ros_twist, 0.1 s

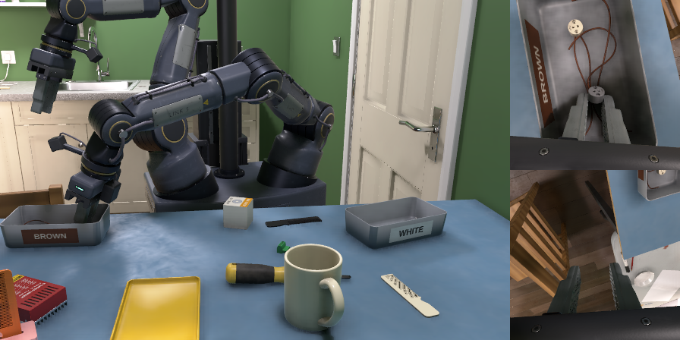R 93 -457 1123, 4 -33 -94, 91 -37 17, 32. L 306 -393 925, -19 -33 -93, -87 50 0, 15. Base. Camera 1216 -346 1304, -90 31 -30, 32 95 0

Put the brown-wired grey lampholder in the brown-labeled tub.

right_twist: {linear: {x: 0.000, y: 0.000, z: 0.000}, angular: {x: 0.00, y: 0.00, z: 0.00}}
right_gripper: {position: 0.032}
left_twist: {linear: {x: 0.002, y: 0.001, z: -0.006}, angular: {x: 0.00, y: 0.00, z: 0.00}}
left_gripper: {position: 0.000}
cmd_vel: {linear: {x: 0.000, y: 0.000}, angular: {z: 0.00}}
